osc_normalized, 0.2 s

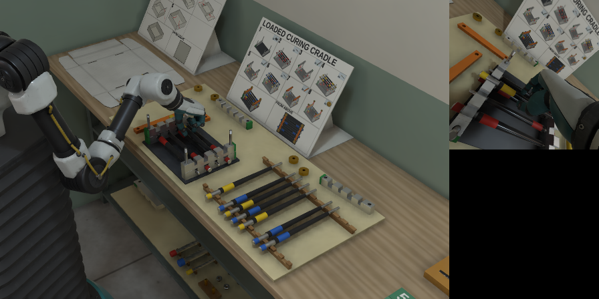R 464 -331 69, 0 0 -100, 91 -42 0, 7, tips 15 31 124, 16 63 126, 6 43 74, -10 40 66, -21 39 58. Base. Camera -828 -1203 1138, 70 41 -59, 50 -87 0

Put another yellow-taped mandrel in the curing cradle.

[-0.044, -0.088, 0.101, 0.002, 0.000, -0.097, 0.87, 0.000, 0.000, 0.000, 0.000, 0.000, 0.000, 0.000, 0.000, 0.000, 0.000, 0.000, 0.000, 0.000, 0.000, 0.000, 0.000, 0.000, 0.000]
